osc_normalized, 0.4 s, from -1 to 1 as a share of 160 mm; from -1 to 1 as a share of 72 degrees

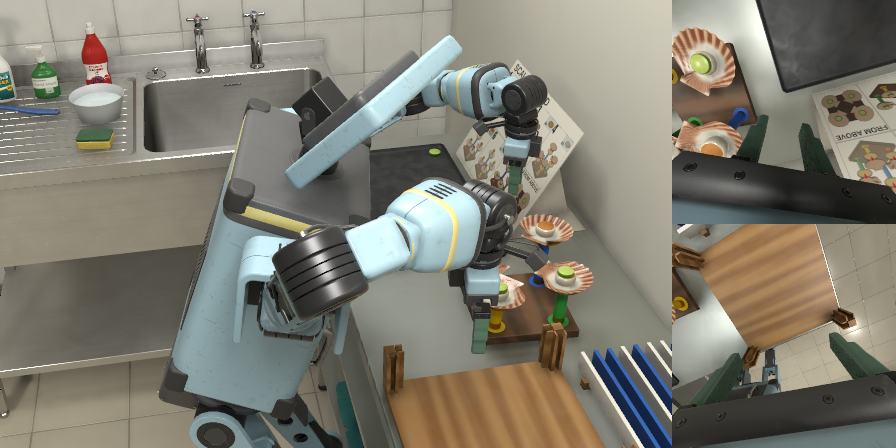R 333 -274 1190, 0 0 -100, 0 -100 0, 110. L 488 300 1097, 1 -1 -100, 30 95 0, 40. Base. Camera 154 -1362 2092, -3 83 -55, 100 2 -1

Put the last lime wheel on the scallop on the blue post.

[0.000, 0.000, 0.000, 0.000, 0.000, 0.000, -1.00, -0.157, 0.580, -0.117, -0.002, -0.002, -0.113, 0.27, 0.000, 0.000, 0.000]
